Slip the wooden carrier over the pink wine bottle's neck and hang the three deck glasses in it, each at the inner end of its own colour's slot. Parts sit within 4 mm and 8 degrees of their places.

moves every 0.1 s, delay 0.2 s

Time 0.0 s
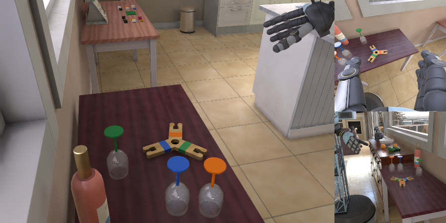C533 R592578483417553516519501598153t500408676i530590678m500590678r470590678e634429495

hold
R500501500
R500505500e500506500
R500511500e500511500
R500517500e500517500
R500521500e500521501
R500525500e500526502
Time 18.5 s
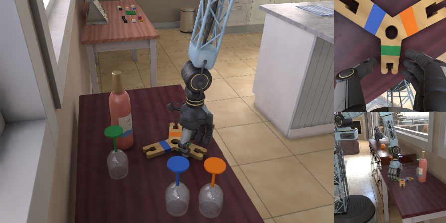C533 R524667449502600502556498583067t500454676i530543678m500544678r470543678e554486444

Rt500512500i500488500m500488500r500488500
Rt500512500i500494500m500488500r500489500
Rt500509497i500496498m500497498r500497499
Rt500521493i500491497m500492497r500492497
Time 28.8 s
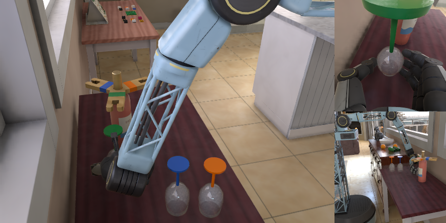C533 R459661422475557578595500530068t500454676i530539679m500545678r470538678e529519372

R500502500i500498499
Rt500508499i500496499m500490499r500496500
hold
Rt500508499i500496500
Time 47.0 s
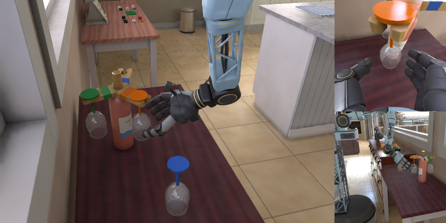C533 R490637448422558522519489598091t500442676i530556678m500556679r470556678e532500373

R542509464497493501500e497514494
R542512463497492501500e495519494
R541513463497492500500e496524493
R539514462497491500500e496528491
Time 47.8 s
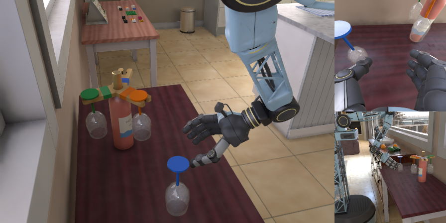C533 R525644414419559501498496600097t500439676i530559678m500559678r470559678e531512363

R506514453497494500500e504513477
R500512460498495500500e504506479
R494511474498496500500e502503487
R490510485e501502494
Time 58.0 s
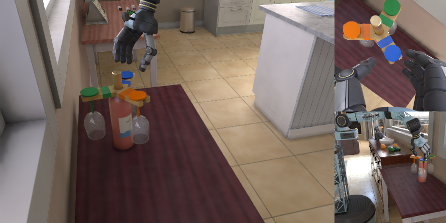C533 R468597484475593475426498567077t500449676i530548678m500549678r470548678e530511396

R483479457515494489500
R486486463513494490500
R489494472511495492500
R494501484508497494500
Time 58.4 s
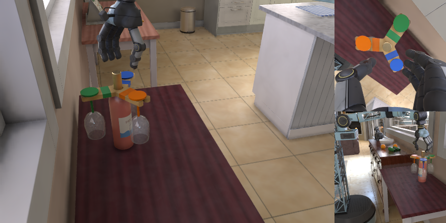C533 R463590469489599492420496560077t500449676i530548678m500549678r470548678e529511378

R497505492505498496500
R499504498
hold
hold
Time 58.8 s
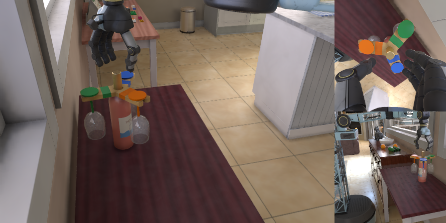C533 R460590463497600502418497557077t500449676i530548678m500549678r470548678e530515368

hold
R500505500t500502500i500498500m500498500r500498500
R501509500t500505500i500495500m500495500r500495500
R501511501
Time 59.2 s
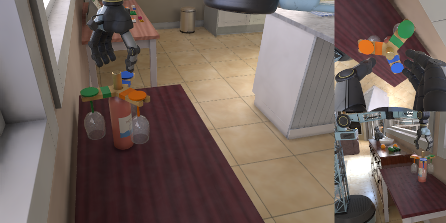C533 R460591463497600502418497557077t500449676i530548678m500549678r470548678e530515367

R501511500t500505500i500495500m500495500r500495500
R501512500t500505500i500495500m500495500r500495500
R500512500t500505500i500495500m500495500r500495500
R500511500t500505500i500495500m500494500r500495500
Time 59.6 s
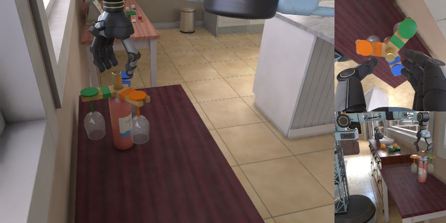C533 R461595463497600502418497557067t500454676i530543678m500544679r470543678e529517367

R500510500t500505500i500495500m500494500r500495500e500510498
R500509500t500505500i500495500m500494500r500495500e500510498
R500509500t500505500i500495500m500494500r500495500e500505500
R500507500t500505500i500495500m500494500r500495500
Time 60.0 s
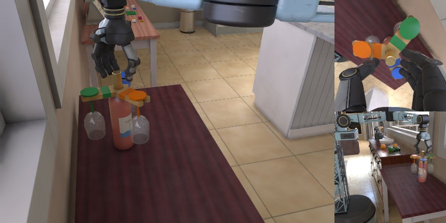C533 R461600463497600502418497557054t500459676i530537678m500536679r470537678e529521367

R500506500t500505500i500495500m500494500r500495500
R500505500t500505500i500495500m500494500r500495500
R500505500t500506500i500495500m500494500r500495500
R500503500t500506500i500495500m500494500r500495500
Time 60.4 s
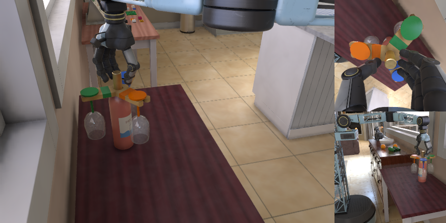C533 R461603463497600502418497557042t500465676i530531678m500529679r470531678e529522368

R500501500t500506500i500495500m500494500r500495500
Rt500506500i500495500m500494500r500495500
R500500500t500506500i500495500m500494500r500495500
Rt500505500i500495500m500494500r500495500
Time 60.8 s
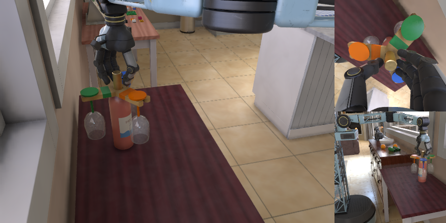C533 R461604463497600502418497557028t500471676i530525678m500523679r470525678e529523368

Rt500505500i500495500m500499499r500495500
Rt500505500i500495500r500495500
Rt500501500i500495500r500495500
Ri500495500r500495500
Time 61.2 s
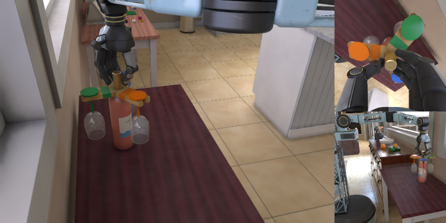C533 R461604463497600502418497557022t500476676i530519678m500522679r470519678e529523368

Ri500495500r500495500
Ri500495500r500495500
Ri500495500m500499500r500494500
Ri500495500r500494500
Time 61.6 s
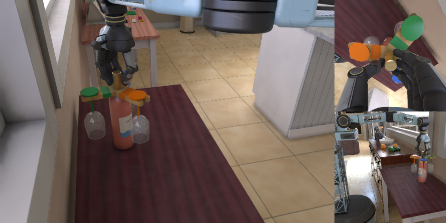C533 R461604463497600502418497557023t500476676i530514678m500522678r470514678e529523368

Ri500494500r500494500
Rt500508497i500497498m500496498r500498498
Rt500519493i500493496m500490497r500494496
Rt500522491i500492495m500488496r500493495
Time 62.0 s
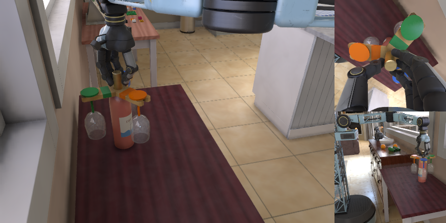C533 R461604463497600502418497557023t500476676i530510679m500522678r470507678e529523368

Rt500519492i500491496r500494497
Rt500519493i500489496m500486496r500496499
Rt500518492m500485495
Rt500519492i500489495
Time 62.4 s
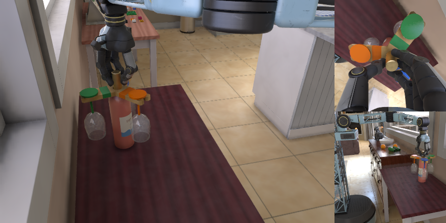C533 R461604463497600502418497557019t500480675i530510678m500522678r470501674e529523368

Ri500488495r500499500
Rt500519491m500484494r500499499
Rt500520491r500498499
Rm500483494
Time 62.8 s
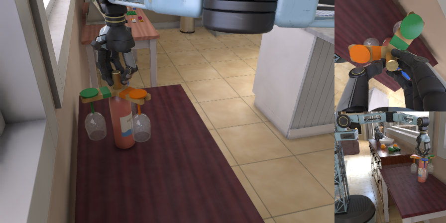C533 R461604463497600502418497557019t500480675i530510678m500522678r470500674e529523367

Rt500521490i500487494
hold
Rt500522490m500482494
Ri500486494r500499500
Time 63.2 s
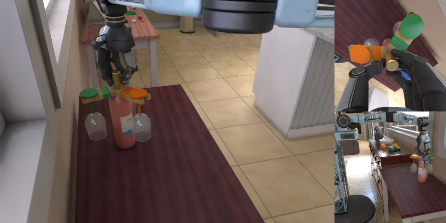C533 R461604463497600502418497557018t500481675i530510678m500522678r470498673e529523367

hold
Rm500481493r500499499
Rt500523489r500499499
Ri500485493r500499499
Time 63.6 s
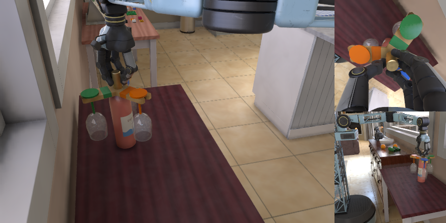C533 R461604463497600502418497557018t500481675i530510678m500522678r470498673e529523367

hold
hold
R500498500
R500497500
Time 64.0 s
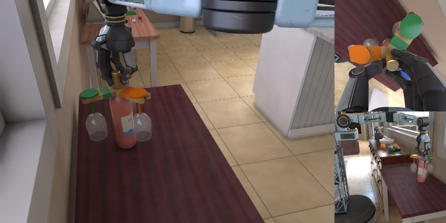C533 R461604463497600502418497557018t500481675i530510678m500522678r470497672e529523368

R500495500
R500492500
R500491500
R501491500
hold
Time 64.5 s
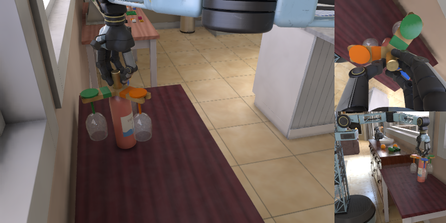C533 R460604463497600502418497557018t500481675i530510678m500522678r470497672e529522367

R501492500
hold
Rm500480492
hold
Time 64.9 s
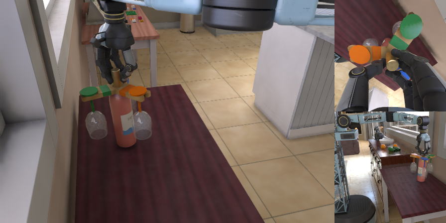C533 R461602463497600502418497557018t500481675i530510678m500522678r470497672e529522367

hold
hold
hold
hold
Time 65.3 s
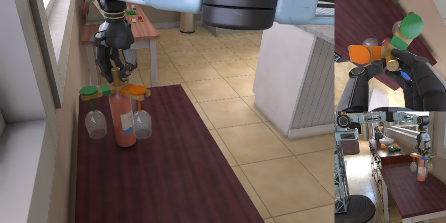C533 R461602463497600502418497557018t500481675i530510678m500522678r470497672e529521367

R501496498
R501496497500499501500
R501496494500498501500
R502496491500497501500
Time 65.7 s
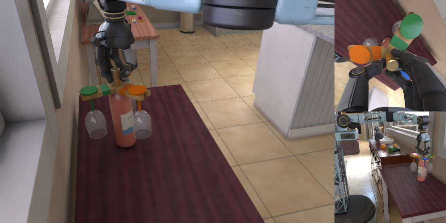C533 R461602463497600502418497557018t500481675i530510678m500522678r470497672e529521367

R503495486500496501500
R504495482500495502500
R504495477499494502500
R505495474499493502500
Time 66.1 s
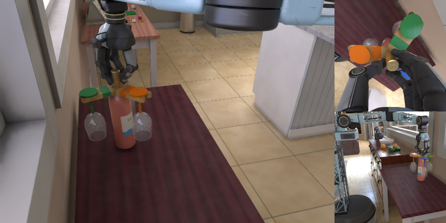C533 R461601458495600502415495552018t500481675i530510678m500522678r470497672e530520360

R505494470500492501500e507498470
R505495465500491501500e508499468
R505495461499490501500e510496467
R505495459499489500500e512491467
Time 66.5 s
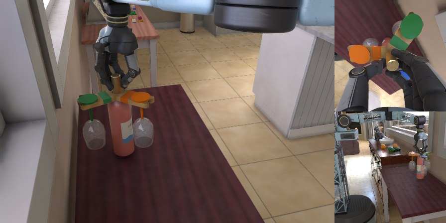C533 R463601446493600501410493542018t500481675i530510678m500522678r470497672e533519348

R505495457500488500500t500522490m500479492
R505496455500488500500
R504496454499488500500
R502496454499488500500
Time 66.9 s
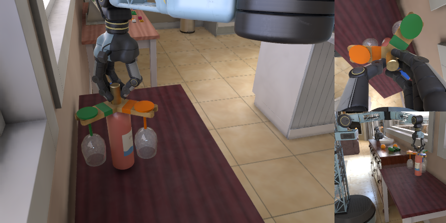C533 R464601431492600500405492529018t500481675i530510678m500522678r470497672e537516337

R501497454499488500500e516499469
R501497453500488499500e517501469
R501498455500488499500
R500497457499488500500
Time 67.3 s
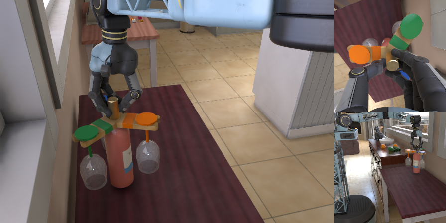C533 R465601408492600498401492509018t500481675i530510678m500522678r470497672e545515319

R499497460499489500500
R498498463499491500500
R499499466499492500500
R499498471499492500500
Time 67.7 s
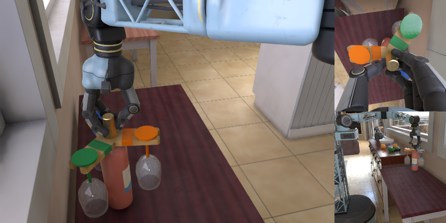C533 R465601390493600497401493492018t500481675i530510678m500522678r470497672e552514310

R499497476499493500500e509503488
R499497479500495500500e508504489
R500498484500496500500e506501492
R500496489499497500500e504496496
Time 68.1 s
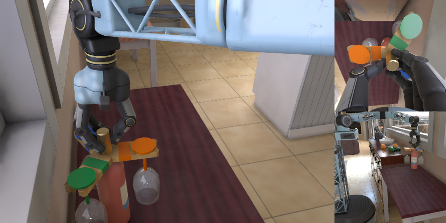C533 R464602378493600496402493481018t500481675i530510678m500522678r470497672e556515304

R500496494e502498498
R500496497499499500500e502496499
Re501497499
R501496500t500521491i500484492m500478491
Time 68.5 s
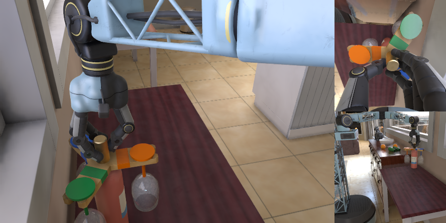C533 R463602373494600495403493478018t500481675i530510678m500522678r470497672e557515303

hold
hold
hold
hold
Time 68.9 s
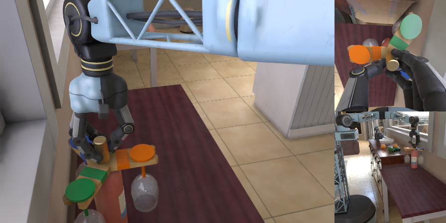C533 R463602373494600495403493477018t500481675i530510678m500522678r470497672e557515303

hold
hold
hold
R499498500500500501500
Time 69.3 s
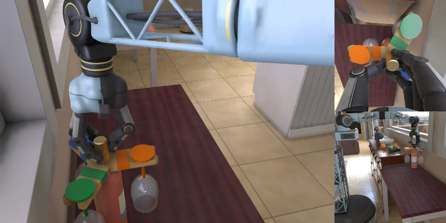C533 R463602373494600495403493477018t500481675i530510678m500522678r470497672e557515303

R498500499
R498501499
R499500499
R500499500
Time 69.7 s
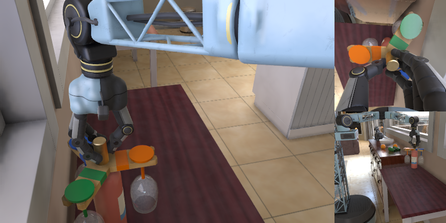C533 R463603372493600496403492477018t500481675i530510678m500522678r470497672e557516303

R500498500
R500498500
hold
R501498500
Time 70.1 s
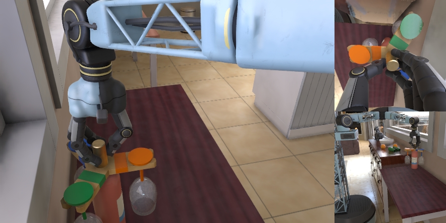C533 R462604372493600496403492477018t500481675i530510678m500522678r470497672e556516303

hold
hold
R500496500
hold
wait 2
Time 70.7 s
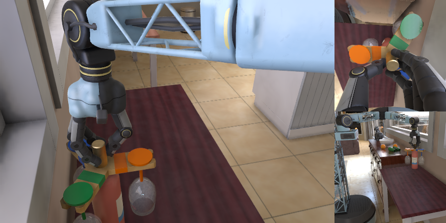C533 R462604372493600495403492477018t500481675i530510678m500522678r470497672e556516303

R501500501t500519492i500486493m500480492
Rt500509497i500494497m500491497
Rt500499500i500500501m500500501
Ri500501500m500501500r500501500
Rt500499500
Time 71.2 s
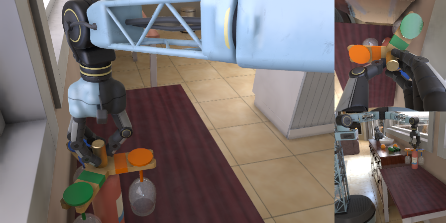C533 R462605372493600495403492477019t500481675i530511678m500523678r470497672e556516303

Rt500499500i500500499m500500499r500502500
R500500500t500498499i500501499m500501499r500503500
Rt500494500i500506500m500505500r500509502
Rt500489500i500515499m500509499r500520504
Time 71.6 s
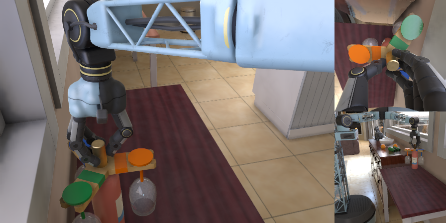C533 R462605372493600495403492477024t500478675i530513678m500525678r470498672e556516304

Rt500487501i500517499m500512499r500526505
Rt500489501i500521499m500509500r500525504
Ri500510500m500504500r500517502
Rt500498500i500504501
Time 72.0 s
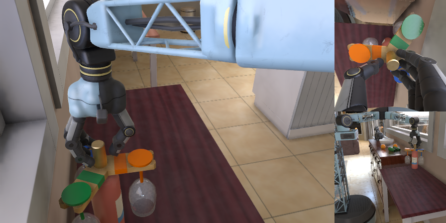C533 R462605372493600495403492477046t500467676i530529677m500536678r470523677e556516304

Rm500498500r500504501
Rt500501500i500498501m500497500
Rm500497500r500501500
Ri500499500m500497500r500501500
Rt500499500i500501500m500499500r500502500
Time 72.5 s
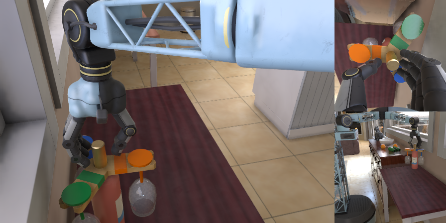C533 R462605372493600495403492477047t500465676i530533678m500535678r470532678e556516304

R500495500t500496500i500505500m500504500r500505500
R501488500501500500500t500492500i500508500m500508500r500508500
R501476500t500489500i500510500m500510500r500511500
R501465500t500488500i500511500m500511500r500511500
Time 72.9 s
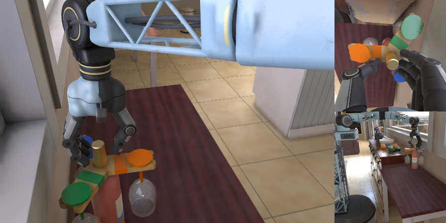C533 R462602372493600496403492477051t500462676i530536678m500536678r470536678e557515303

R504460502i500509500m500509500r500509500
R509460503t500494500e506480498
R518465504
R526472506m500501500
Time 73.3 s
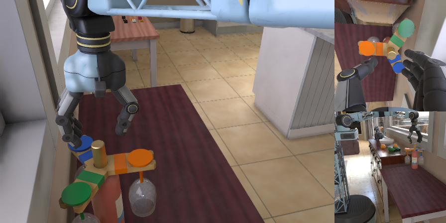C533 R464588373492600496403492477071t500452676i530547678m500547678r470546678e558508303

R526481506
R521489506
R512496504
hold
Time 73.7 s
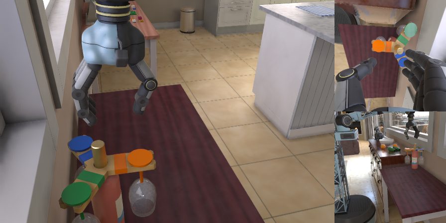C533 R475577375492600496403491477075t500450676i530548678m500548678r470548678e564499299

hold
R498509489499498503500t500499500
R497520478498495508500t500496500i500504500m500504500r500504500
R497529467497492511500t500492500i500507500m500507500r500508500e519511478
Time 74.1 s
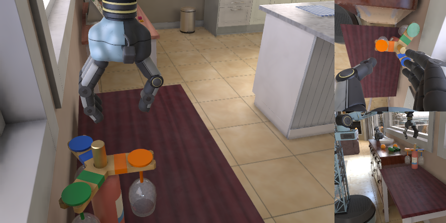C533 R475577375492600496403491477075t500450676i530548678m500548678r470548678e565499298

R496534462496491513500t500489500i500510500m500510500r500510500e521514476
R495538460496491515500t500490500i500510500m500510500r500510500e521514477
R494538460495491515500r500506500e519514480
R493538460494491515500e515516484
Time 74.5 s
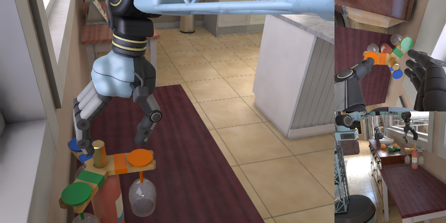C533 R473590360476597489409474467090t500442676i530556678m500556678r470556678e571503291

R490539462494491514500m500501500e510519488
R490535468494491513500e505520492
R491529476494493512500e500522496
R493523486495495508500
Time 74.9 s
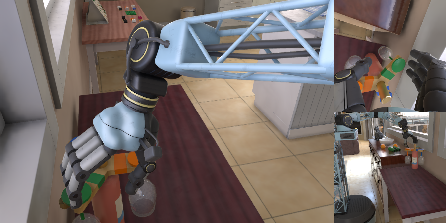C533 R469607343459589478422454458099t500438676i530560678m500560678r470560678e578510284

R496518493497496504500
R499511498
hold
hold
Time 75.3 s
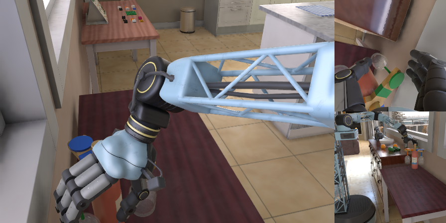C533 R466616338453583470430444455100t500438676i530561678m500560678r470560678e577517283

hold
R499504500
R499507501
R500506503
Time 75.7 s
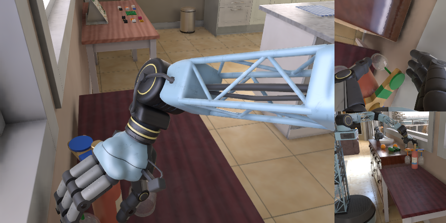C533 R466617337453583469430444455100t500438676i530561678m500560678r470560678e576518283

R501502504
R501500504
R501500504
hold
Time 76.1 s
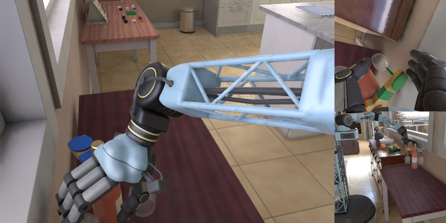C533 R466618339453583469430444455100t500438676i530561678m500560678r470560678e575518284

R501500502
hold
hold
hold
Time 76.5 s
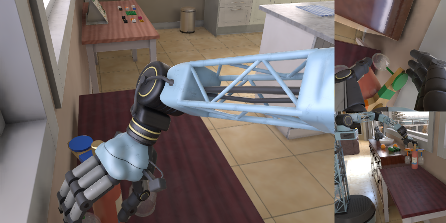C533 R467618340453583469430444455100t500438676i530561678m500560678r470560678e575518284

R500494499e503499498
R501487498e505494497
R507480497e509487495
R514474498e512483493
R523470501e517477491
